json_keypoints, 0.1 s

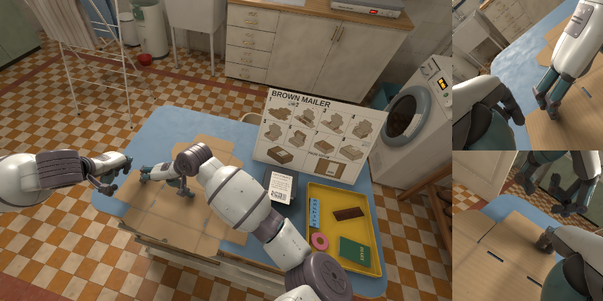R 622 21 2, -1 1 -100, 5 100 1, 119, tips 22 -40 133, 30 156 135, 6 157 135. L 575 166 70, -6 8 -100, -100 -1 6, 28, tips 24 -25 133, 25 -92 135, 8 -54 93. Base. Camera 309 -257 730, 60 12 -79, 26 -97 5
{"right": {"points": [622.8, 19.5, 121.9, 618.3, -48.7, 1.3, 625.7, 90.1, 2.6], "thumb": [21.6, -40.4, 133.2], "index": [29.8, 155.8, 134.5], "middle": [6.3, 156.6, 135.3]}, "left": {"points": [581.3, 156.3, 189.9, 550.9, 165.9, 71.7, 598.3, 166.3, 69.1], "thumb": [24.0, -25.0, 133.4], "index": [24.6, -91.5, 135.0], "middle": [8.5, -54.3, 92.6]}, "base": [0.0, 0.0, 0.000]}

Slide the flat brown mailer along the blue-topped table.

{"right": {"points": [643.9, 36.1, 118.9, 639.3, -33.6, -0.9, 647.1, 105.2, -1.3], "thumb": [21.5, -40.2, 133.3], "index": [29.8, 155.8, 134.6], "middle": [5.6, 156.0, 136.1]}, "left": {"points": [581.7, 156.5, 189.6, 550.9, 165.9, 71.6, 598.9, 166.4, 68.9], "thumb": [24.0, -24.7, 133.1], "index": [24.6, -91.4, 135.6], "middle": [8.5, -54.3, 92.5]}, "base": [0.1, -0.2, 0.000]}
